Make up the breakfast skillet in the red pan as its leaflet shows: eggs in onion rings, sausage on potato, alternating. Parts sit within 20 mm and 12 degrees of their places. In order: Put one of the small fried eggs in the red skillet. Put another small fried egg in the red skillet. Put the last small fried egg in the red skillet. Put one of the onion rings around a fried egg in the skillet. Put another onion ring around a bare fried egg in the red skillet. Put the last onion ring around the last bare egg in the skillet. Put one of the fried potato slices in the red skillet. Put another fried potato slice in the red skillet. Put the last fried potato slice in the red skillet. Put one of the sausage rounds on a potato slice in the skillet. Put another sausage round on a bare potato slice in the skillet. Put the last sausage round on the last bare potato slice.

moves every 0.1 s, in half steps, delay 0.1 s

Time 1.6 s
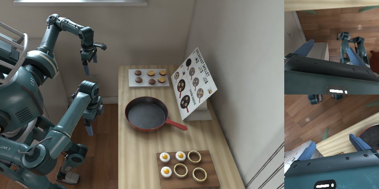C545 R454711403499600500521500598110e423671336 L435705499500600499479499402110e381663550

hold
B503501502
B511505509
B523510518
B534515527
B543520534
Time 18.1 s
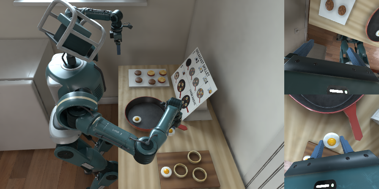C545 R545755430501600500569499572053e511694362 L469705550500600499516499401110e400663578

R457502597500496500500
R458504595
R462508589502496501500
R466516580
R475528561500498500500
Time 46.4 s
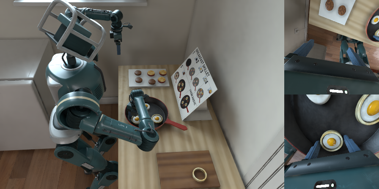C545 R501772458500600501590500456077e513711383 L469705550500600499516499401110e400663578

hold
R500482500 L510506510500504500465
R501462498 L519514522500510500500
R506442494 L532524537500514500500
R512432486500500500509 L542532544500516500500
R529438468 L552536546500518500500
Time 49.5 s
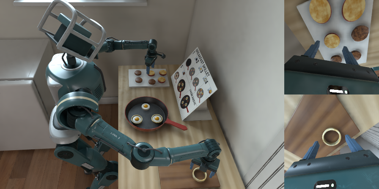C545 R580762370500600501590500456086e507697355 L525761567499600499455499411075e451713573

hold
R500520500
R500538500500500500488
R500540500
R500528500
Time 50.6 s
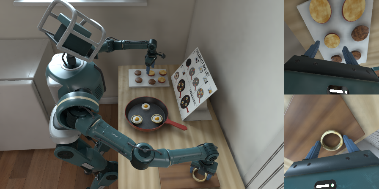C545 R580769370500600500590500456069e507700356 L525761567499600499455499411075e451713573

hold
R499498502
R499486502
R500470500
R501450498
R498438499
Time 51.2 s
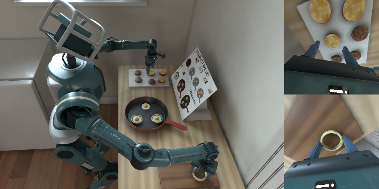C545 R580765370500600500590500456068e507697355 L525761567499600499455499411075e451713573

R498442499
R500456500
R500476500
hold
hold
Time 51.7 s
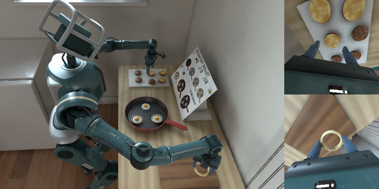C545 R580754370500600500590500456068e506694353 L525761567499600499455499411075e451713573

hold
R491500516 L506510497
R481500533 L513518493501500498500
R471500552e490494485 L510522494
R462502568 L504522497
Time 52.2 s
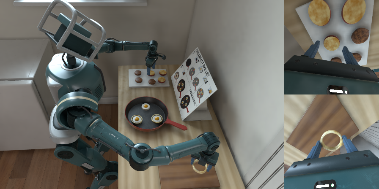C545 R576754376501600500590500456068e505693351 L527764566500600500455500411075e452714572

R451500583 L500524500
R446500596 L500524500502500501479
R443500601 L500514500
R442500603 L500506500
R440502602
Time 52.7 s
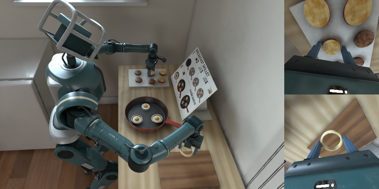C545 R564754398501600500590499456068e505694351 L527768566500600500455500410061e452716572

R441502600
R443500601
R443500601
R443500601
R443500601
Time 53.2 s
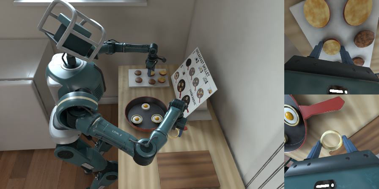C545 R548754427501600500590499456068e510696361 L527768566500600500455500410056e452716572

R443500601
R443500601 L500498500
R444500599 L500486500
R443500601 L500472500
R443502601 L500454500
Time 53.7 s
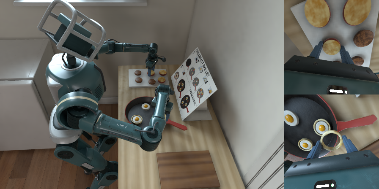C545 R533754454501600500590499456068e516699380 L527765566500600500455500411056e452715572

R443502601e510498588 L500444500
R444502599502500501500e504498590 L502446501
R448504597e497504590 L502460501
R454514582 L500478500
R464520564500500500500
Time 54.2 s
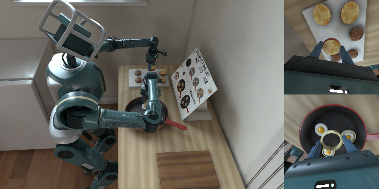C545 R520755477500600500590500456068e517699399 L527754566500600501455500411056e453711573

R476522542
R487522523
R495514509
hold
hold
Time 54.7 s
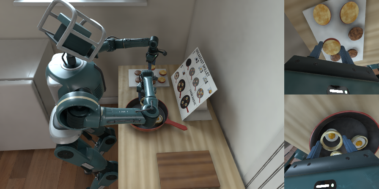C545 R515760485500600500590500455068e515702410 L527754566500600501455500411056e453711573

hold
R500524500
R500548500
R500552500
R503538499
R501524498
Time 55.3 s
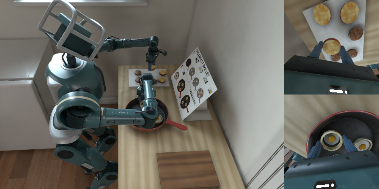C545 R515768485500600500590500455068e514706410 L527754566500600500455500411056e453711573

R500516500
R500510500
R500506500500500500514
R500502500500500500508
hold
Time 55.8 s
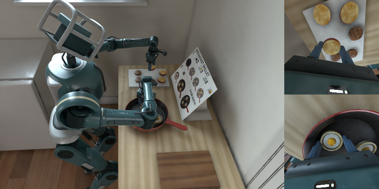C545 R515771485501600500590500456069e513707410 L527754566500600500455500411056e453711573

hold
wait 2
R500482500 L495500484500510500500
R500462500 L491500463500520500500
R501440498 L483500440500530500500
R501424494500500500514 L479500424498536499500
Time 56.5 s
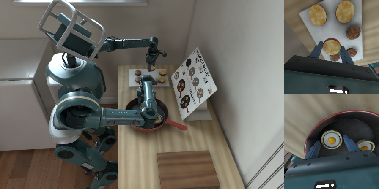C545 R515766485501600501590500456076e514704409 L526754561500600501447501415056e453712573

R510408483 L474500407498538499500
R517402466 L472500395500538500500
R530416443 L469500388499538502500
R541438424 L469500388499540502500e522510485
R550466411 L469498388499540502500e530498487
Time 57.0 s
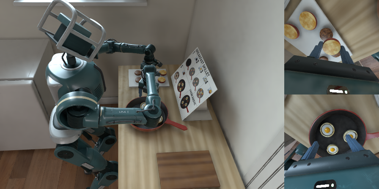C545 R520744476501600501589500455090e518693398 L518754536500600500421500438056e455715571

R554488404 L469498388499538502500e538498482
R556500401 L469500388499538502500e542496478
R557500399 L469500388499538502500e550498468
R556500401 L471500389498538499500e555492464
R556502401 L469500388498540499500e560486458
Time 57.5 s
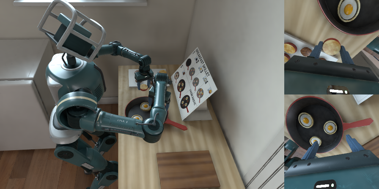C545 R535741450500600501590500456090e516692375 L510754507500600501405500470056e467714564

R556500401 L469502388500540500500e565486450
R557500399 L470504391499538502500e562500439
R559500400 L474510407499538502500
R556500405 L479516428499538502500
R546498418 L487520454500532500500
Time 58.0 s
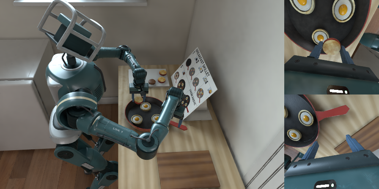C545 R550741424500600501590500456090e510691359 L502756480500600501400500505056e481714549

R537500434 L492520473498526499500
R527500453 L497514489
R518500469
R509500484 L502500501500500500500
hold
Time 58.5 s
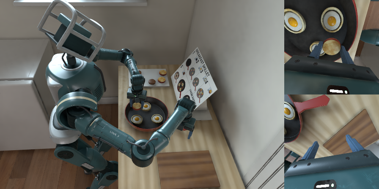C545 R557741410500600501590500456090e507691354 L501759475500600500402500520056e482716547

hold
hold
L498524499
L497546496
L497550498
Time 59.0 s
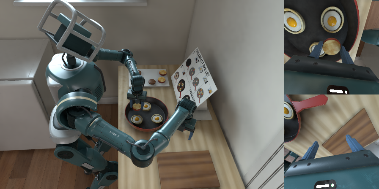C545 R557741410500600500590500455090e507691354 L501764475500600500402500520056e481718547

L500538500
L500526500
L500516500
L500508500
L500506500500500500509
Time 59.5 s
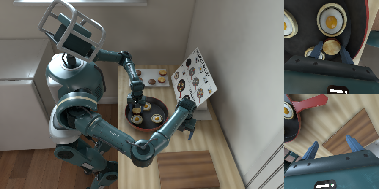C545 R557741410500600500590500455090e507691354 L501770475500600500402500520056e479720546

hold
hold
hold
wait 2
L500482500
L502464501
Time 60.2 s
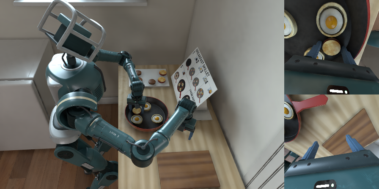C545 R557741410500600500590500455090e507691354 L501770475500600500402500520065e479720546

L504444505500502500500
L508436514500504500510
L525438542500506500500
L541450567500506500500
L550470586501504503500
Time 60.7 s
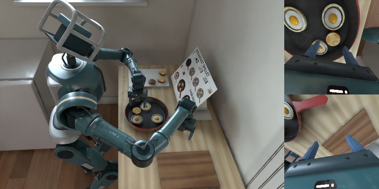C545 R557741410500600500590500455090e507691354 L504756480500600500403500523075e480712552

L555488590502504501500
L557498594500506500500
L557500594500506500500
L555500593500504500500
L556500591501504498500
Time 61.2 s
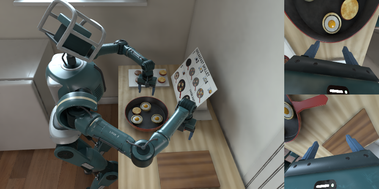C545 R557741410500600500590500455090e507691354 L519753504499600500404499527075e472706563

L555500593501506498500
L555500593502506501500
L555500593502504501500
L556500591501504498500
L556504591501506498500
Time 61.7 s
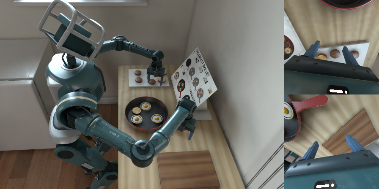C545 R557741410500600500590500455090e507691354 L532753526499600500405499531075e469704566

L553510590
L546520574503506499500
L535528556
L521530532500504500500
L509526517500504500500
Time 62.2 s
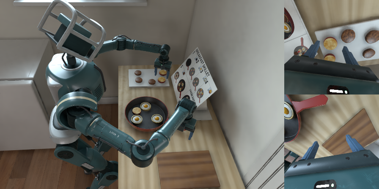C545 R557741410500600500590500455090e507691354 L545758547499600500407499536075e472703564

L504516505
hold
hold
hold
hold
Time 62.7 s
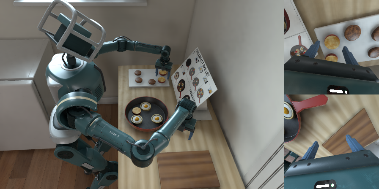C545 R557741410500600500590500455090e507691354 L546760548499600500407499537075e473704563

L498518499
L497536498500500500488e498508499
L497540498
L498528499
L498516499
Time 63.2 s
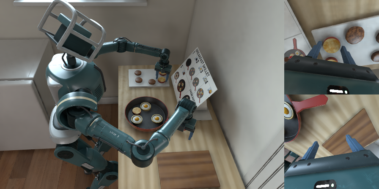C545 R557741410500600500590500455090e507691354 L546767548499600500407499537063e473706563

L500506500
hold
L500498500500500500491
hold
hold
hold
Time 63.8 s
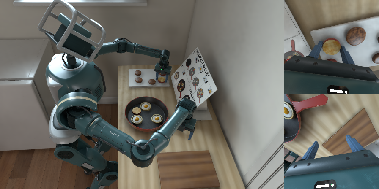C545 R557741410500600500590500455090e507691354 L546768548499600500407499537056e472706563

L500498500
L502486501
L502470501
L500452500
L498442499
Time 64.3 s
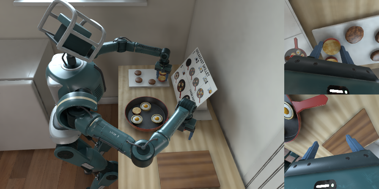C545 R557741410500600500590500455090e507691354 L546764548500600500407500537056e473705563

L501444498
L501458498
L500478500
hold
hold
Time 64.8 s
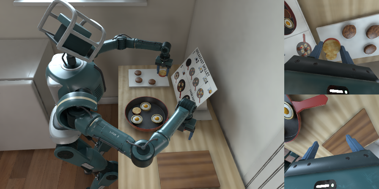C545 R557741410500600500590500455090e507691354 L546753548500600500407500537056e473701564

L500500500
L499500497500498500500
L497500485500490500500
L494500467500482500500
L489500443500474500500
L484500427500466500500
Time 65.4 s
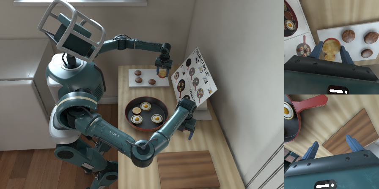C545 R557741410500600500590500455090e507691354 L545753543499600500404499528056e473701564

L482500410501464498500e511504488
L480500397500464500500
L479498391498464499500
L477500390498462499500
L476500392500462500500
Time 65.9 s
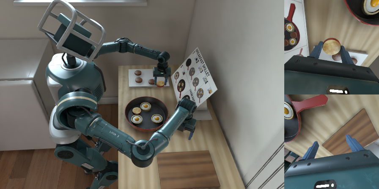C545 R557741410500600500590500455090e507690354 L539753518500600500400500496056e476704560

L477500390500462500500
L479500391498464499500
L478502393498464499500
L478508400499462502500
L480514409499464502500
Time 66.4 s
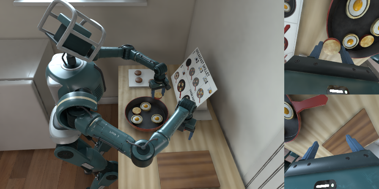C545 R557741410500600500590500455090e507690354 L533754488500600500408500460056e485710545

L486528430500470500500
L489540450500476500500e507520467
L494550474500486500500e498522483
L499550490e494518494
L500544500
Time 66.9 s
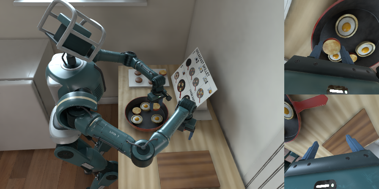C545 R557741410500600500590500455090e507691354 L530764476499600501417500445056e487716537

L500532500
L500524500
L500516500
L500508500
L500504500498500499509
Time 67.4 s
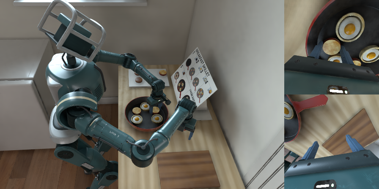C545 R557741410500600500590500455090e507690354 L530770476499600500417500445056e486718537

hold
L500502500500500500500
L500500500
hold
hold
L500482500
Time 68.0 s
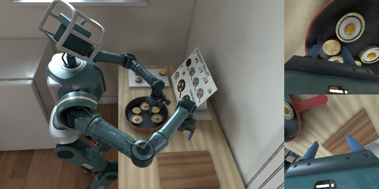C545 R557741410500600500590500455090e507690354 L530770476499600500417499445065e486718537

L501462503
L502442508500498500500
L503434523500498500510
L512438555500498500500
L517454588500498500500
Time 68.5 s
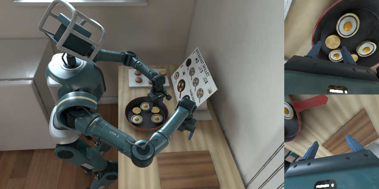C545 R557741410500600500590500455090e507690354 L531758480500600500417500444065e487712541

L522474607500496500500
L521490613
L523500614502498501500
L523502614502498501500
L523500614
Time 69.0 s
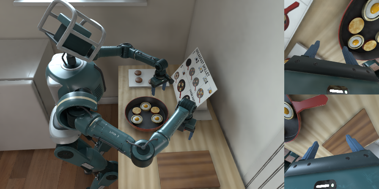C545 R557741410500600500590500455090e507690354 L537753508500600500418500442075e478708556

L523500614500496500500
L523500614e475482532
L523500614e480478528
L522498616502498501500
L521500613502496501500
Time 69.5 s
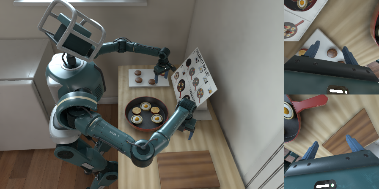C545 R557741410500600500590500455090e507691354 L543753538499600500420499441075e473703564

L522504611
L521510609501498498500
L517520592
L514526570501498498500
L509528542502498501500
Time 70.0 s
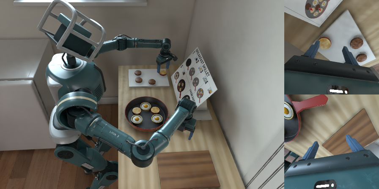C545 R557741410500600500590500455090e507690354 L548755563499600499421499439075e473702564

L504526521502498501500
L502516508
hold
hold
hold
